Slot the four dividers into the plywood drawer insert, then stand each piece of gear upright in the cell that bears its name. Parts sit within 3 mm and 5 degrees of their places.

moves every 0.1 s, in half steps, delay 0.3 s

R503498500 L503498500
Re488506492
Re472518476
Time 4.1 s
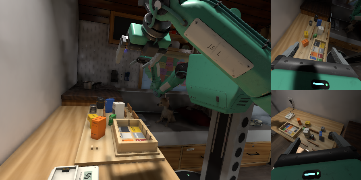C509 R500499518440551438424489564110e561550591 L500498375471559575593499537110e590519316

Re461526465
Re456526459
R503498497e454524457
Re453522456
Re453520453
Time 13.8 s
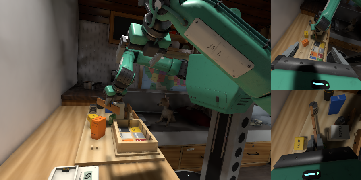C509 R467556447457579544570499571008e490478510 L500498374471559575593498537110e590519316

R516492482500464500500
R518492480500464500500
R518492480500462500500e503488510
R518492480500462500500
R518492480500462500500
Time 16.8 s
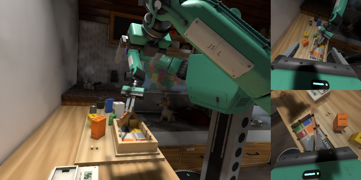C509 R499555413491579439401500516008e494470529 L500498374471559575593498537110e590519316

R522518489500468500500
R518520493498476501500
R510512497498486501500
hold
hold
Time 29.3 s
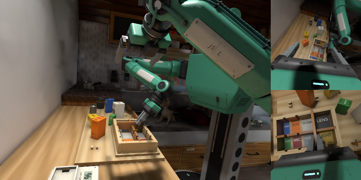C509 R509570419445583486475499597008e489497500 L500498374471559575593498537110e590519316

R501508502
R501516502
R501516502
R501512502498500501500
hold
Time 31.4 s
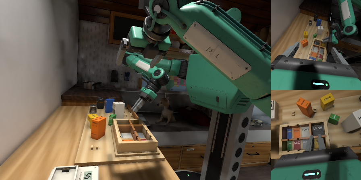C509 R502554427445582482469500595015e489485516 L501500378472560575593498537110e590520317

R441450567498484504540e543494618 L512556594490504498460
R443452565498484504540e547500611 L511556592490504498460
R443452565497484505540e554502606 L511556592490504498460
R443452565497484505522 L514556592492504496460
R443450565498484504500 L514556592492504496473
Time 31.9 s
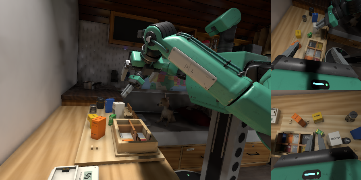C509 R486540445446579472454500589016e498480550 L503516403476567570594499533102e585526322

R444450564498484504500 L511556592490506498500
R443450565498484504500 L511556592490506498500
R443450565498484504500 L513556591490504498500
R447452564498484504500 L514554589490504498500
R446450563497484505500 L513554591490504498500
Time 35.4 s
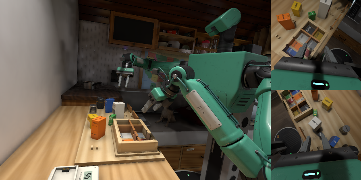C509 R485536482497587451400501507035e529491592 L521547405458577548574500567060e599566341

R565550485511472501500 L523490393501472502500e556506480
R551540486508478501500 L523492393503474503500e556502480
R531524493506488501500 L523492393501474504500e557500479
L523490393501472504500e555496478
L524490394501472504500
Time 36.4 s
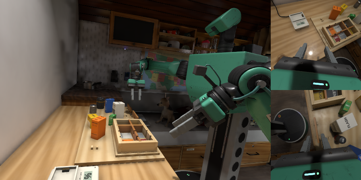C509 R507553477510593465403501475035e522491586 L532542346435572523532500595060e631569330

L511496463501490502500
L504498489
hold
L501498502
hold
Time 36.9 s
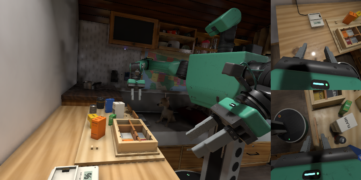C509 R507553477510593465403501475035e522491586 L536541328431571513517499599060e639568328

hold
L501498502
hold
L503498503
hold
R501498502
hold
R502516499
R501548494
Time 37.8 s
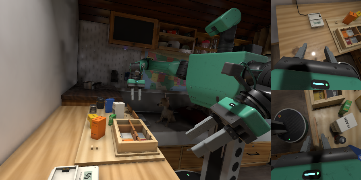C509 R507553477510593465403501475035e522491586 L536541328431571512517499599060e639568328

R502574493
R502586493 L500500500
R504582492
R504568492
R503544495
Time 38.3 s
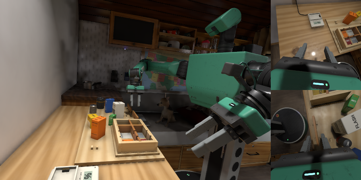C509 R506565475510593465403501475035e520493584 L536541328431571512517499599060e639568328

R503518500
hold
hold
R502498499498500501465
hold
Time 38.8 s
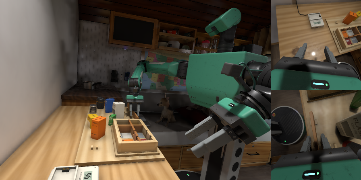C509 R507578474510593465403501475035e516497580 L536541328431571512517499599060e639568328

hold
hold
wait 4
R502468493501496502500
R502438480501490502500e489478486
R501432457500478500500e469470466
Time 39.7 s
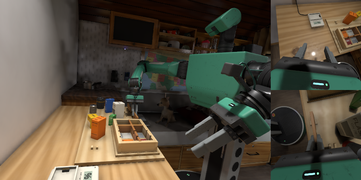C509 R507578474510593464403501475008e516497580 L536541328431571512517499599060e639568328

R503440438500468500500e452470441
R504456427500462500500
R504472427500462500500
R503484428499464498500
R503492428499464498500
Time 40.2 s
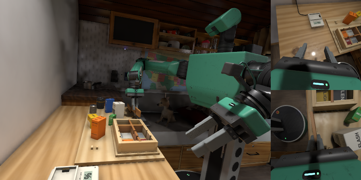C509 R507565465515593466408500460008e510491573 L536541328431571512517500599060e639568328

R504498429500462500500
R502500431498462501500e463498408
R502498431498464501500
R502498431500464500500
R502498431500464500500
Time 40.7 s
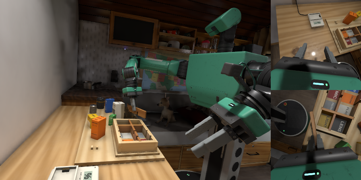C509 R507562445527593474429501430008e497489550 L536541328431571512517499599060e639568328

R501498432500464500500
R500498430498462501500
R501500432498462501500e493508407
R501498432500464500500e498506403
R500498430500464500500e503508399
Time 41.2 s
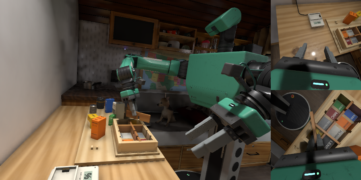C509 R507562426535593485458501409008e490490525 L536541328431571512517499599060e639568328

R501498432498462501500
R499500433498462501500
R499500433500464500500
R499502433500466500500
R500510443498470501500
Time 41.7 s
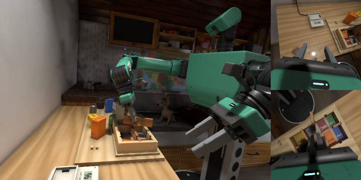C509 R507562406538593498493501400008e490492498 L536541328431571512517499599060e640567328

R501516460498476501500
R500510482 L501496504
R500502497500496500500
R500498503
hold
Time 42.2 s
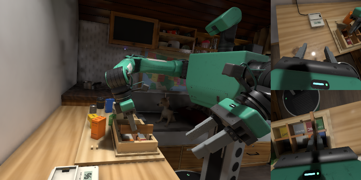C509 R506564389537592510524501403008e495496475 L536541328431571512517499599060e640567328

hold
R501502504498502501500
R498508507
R498512507
R500512503
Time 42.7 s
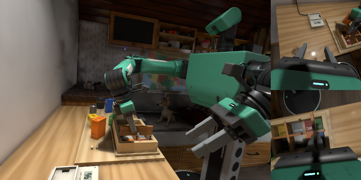C509 R506565388537592510525501403008e496497474 L536541328431571512517499599060e640567328

R501506502
hold
hold
hold
hold
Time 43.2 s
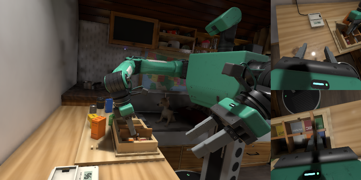C509 R506568389537593510525501403008e496498475 L536541328431571512517499599060e640567328

R501498504
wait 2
R501508504
R502520506
R501522507
R499518506
R499512506
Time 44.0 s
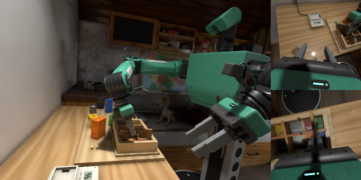C509 R506569389536593510525500403008e495499475 L536541328431571512517499599060e640567328

hold
hold
R501508504
R501518504503500500500
R501518504
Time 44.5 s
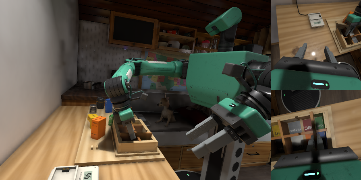C509 R506572389536593509525500403008e496501475 L536541328431571512517499599060e640567328

R501514504
hold
hold
R499502506500500500510
R499502506500500500507
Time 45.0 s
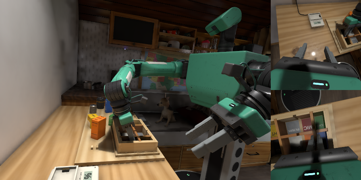C509 R506576389537593510525501403008e496503474 L536541328431571512517499599060e640567328

R501500504
hold
R501492502
R501468502
R499440506
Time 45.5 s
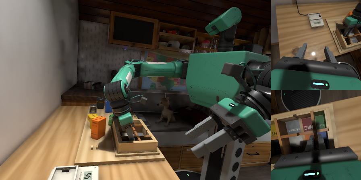C509 R506576390537592510525501403015e496503474 L536541328431571512517499599060e640567328

R492422519500510497500e491456523 Le496500498
R487422534502522496500
R478440546501532494500
R474460553501536494500
R472468554501536494500
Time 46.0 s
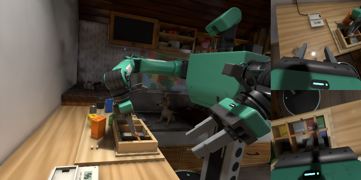C509 R504563392538592509519501402015e495497477 L536541328431571513517499599060e640567328

R474468553499536493500
R472470554498538494500
R472470554498538494500 L498498507
R472470554498538494500e497486575 L479498525500502500500e469508507
R471470553498536494540 L459500544499506498500e440514516
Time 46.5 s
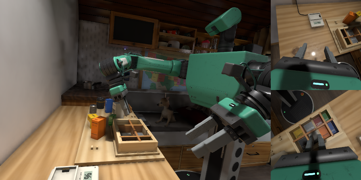C509 R497553406543590495486501401015e490491498 L536541328431571513517499599060e640567328

R471470553498536494540 L440502562499510498500e419514525
R469472554498538494532 L429502577499514498500e410510533
R471470553496536495500 L425500582499514498500e411506534
R471470553496536495500 L427500581499512498500
R471470553496536495500 L428502580499514498500
